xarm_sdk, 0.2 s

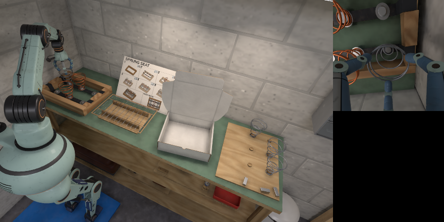R 503 391 920, 1 0 -100, 62 78 0, 76, tips 0 -46 146, 40 23 146, -40 23 146. Base. Camera -359 -755 1715, 69 26 -67, 42 -91 7
arm.set_servo_cartesian([502.8, 391.0, 920.1, 179.8, 0.3, 141.4])
arm.set_gripper_position(455)
arm.move_thumb(0.0, -46.2, 146.3)
arm.move_index(39.9, 22.9, 146.1)
arm.move_middle(-40.1, 22.8, 146.3)
base.move(0.0, 0.0, 0.0)

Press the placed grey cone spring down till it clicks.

arm.set_servo_cartesian([502.3, 390.6, 907.1, 180.5, 0.1, 141.4])
arm.set_gripper_position(457)
arm.move_thumb(0.0, -46.2, 146.4)
arm.move_index(39.4, 23.4, 146.6)
arm.move_middle(-39.7, 23.0, 146.7)
base.move(-0.1, -0.2, 0.0)
